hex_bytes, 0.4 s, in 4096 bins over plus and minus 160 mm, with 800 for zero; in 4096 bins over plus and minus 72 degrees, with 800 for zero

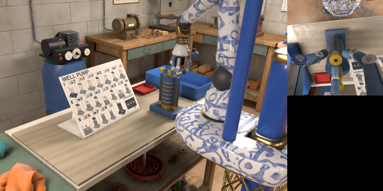R 203 474 1411, 0 100 0, -97 0 -23, 35, tips 0 -25 146, 22 13 147, -22 13 147. Base. Camera 737, 2 40 92, 100 -4 0

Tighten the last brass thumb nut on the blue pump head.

7FC8068068037FF306D2D8008348007C17DB7FF8347D2801800800800
